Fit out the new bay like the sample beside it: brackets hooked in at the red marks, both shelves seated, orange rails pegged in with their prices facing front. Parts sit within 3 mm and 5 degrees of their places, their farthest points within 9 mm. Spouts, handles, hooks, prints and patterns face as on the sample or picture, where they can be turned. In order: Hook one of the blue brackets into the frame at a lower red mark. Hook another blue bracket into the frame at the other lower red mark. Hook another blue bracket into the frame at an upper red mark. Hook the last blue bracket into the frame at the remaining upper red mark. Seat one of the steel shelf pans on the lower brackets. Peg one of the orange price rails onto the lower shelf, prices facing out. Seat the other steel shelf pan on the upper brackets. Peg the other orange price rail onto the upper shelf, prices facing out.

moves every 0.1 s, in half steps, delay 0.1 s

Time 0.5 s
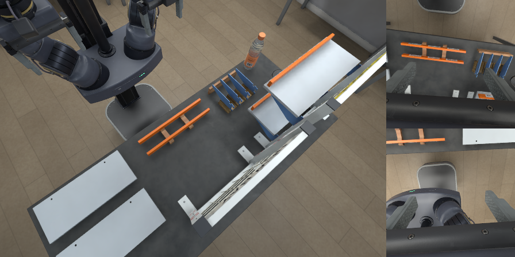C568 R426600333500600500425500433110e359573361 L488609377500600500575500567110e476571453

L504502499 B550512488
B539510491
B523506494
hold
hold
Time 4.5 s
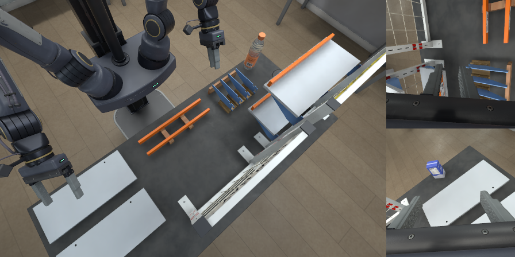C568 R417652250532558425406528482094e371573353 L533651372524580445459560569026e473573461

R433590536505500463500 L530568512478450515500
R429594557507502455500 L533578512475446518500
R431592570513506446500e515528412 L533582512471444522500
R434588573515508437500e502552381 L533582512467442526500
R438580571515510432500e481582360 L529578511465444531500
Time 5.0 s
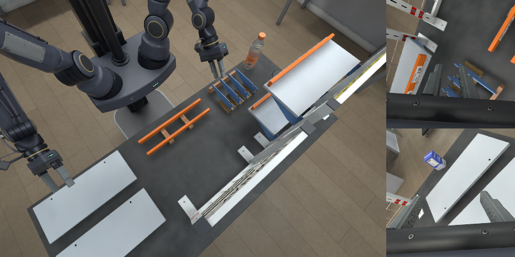C568 R398678263553545428427567489094e377579332 L542672375539572443423559522026e490572453

R435576568513514425500 L526574511463446534500
R435572565509516418500 L523558508464452532500
R435570563505516416500 L516544507468458528500
R445570552501514429500e385676444 L514538505470462526500
R460574539500508450500e395644486 L514540508468462528500
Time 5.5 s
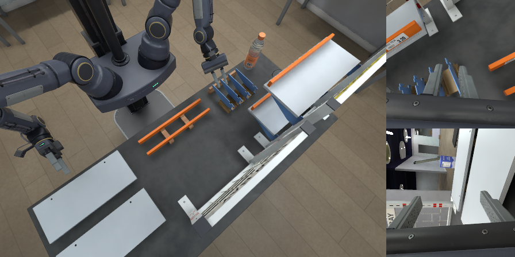C568 R383696278563514424480598502094e362609305 L547686376544566440411538476026e510578450

R479562522502502474500e423592512 L520550511467454532500
R492546509e450548518 L524564509464446538500
R500522503501498499500e475516512 L521560509473458532500
L514544508485476519500
R500500500 L506522505496492507500
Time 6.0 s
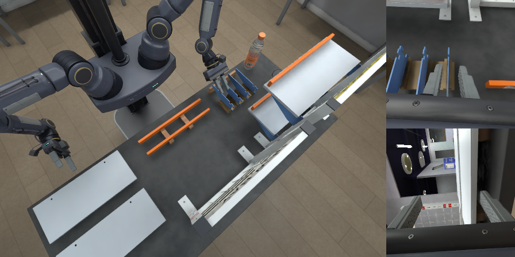C568 R380708282564504423498600503094e344631305 L552700378549563440422502438026e531594452

hold
L500500503
hold
hold
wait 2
R499496504
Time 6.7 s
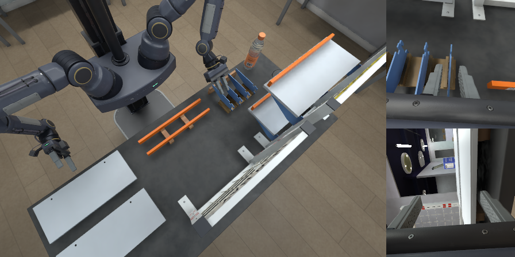C568 R379708282564504423497600503094e344631305 L552702379549564440423500437026e534597453

hold
hold
hold
R500500500 L503506500
L503516497
L505530494
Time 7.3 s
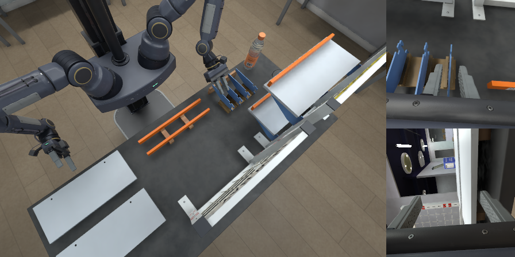C568 R379708282564504423497600503094e344631305 L552702379549564440423500437026e534598453

L507538493
L508542491500498500500
L508542491e533544479
L507534493e525534482
L505522494e517524491
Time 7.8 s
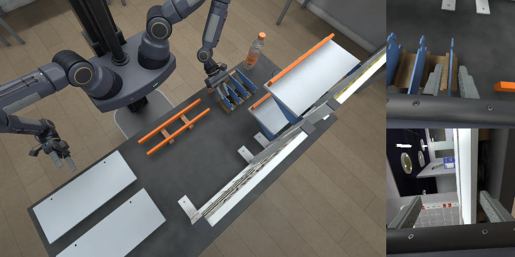C568 R379708282564504423497600503094e344631305 L554713376549564441423500436026e544610449

L501510499
hold
hold
L499498501500500500474
hold
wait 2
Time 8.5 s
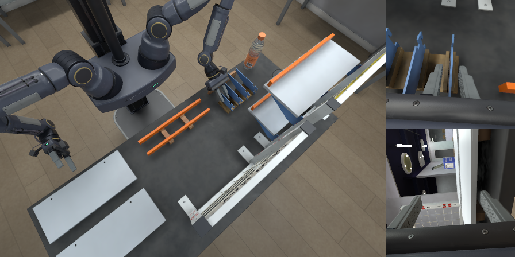C568 R379708282564504423497600503094e344631305 L555715375549564441423500436026e545612449

hold
hold
L500498503
L500488503
L499472501
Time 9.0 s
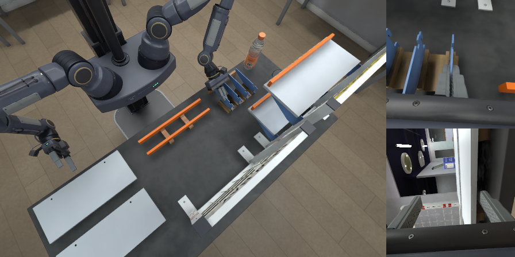C568 R379708282564504423497600503094e344631305 L555715375549564441423500436002e545611449

L499446499
L496426493
L479430467
L461448436
L449472411
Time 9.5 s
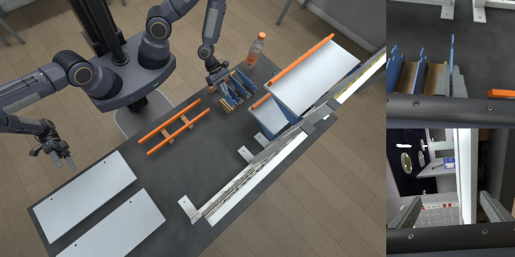C568 R379708282564504423497600503094e344631305 L553702373549564441423500436002e536598448

L446488402
L442496398
L442496401
L441494400
L444494403499500501500e487516400
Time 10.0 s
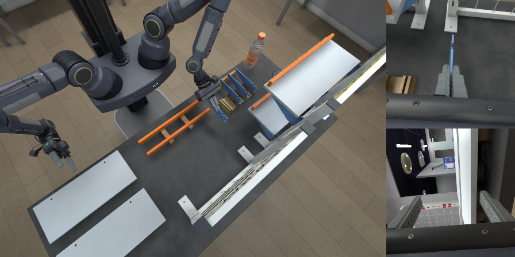C568 R379708282564504423497600503094e344631305 L540698348549564441423500436002e537599423

L444496403
L442496401
R500498503 L442496401
L443494400
L445494401
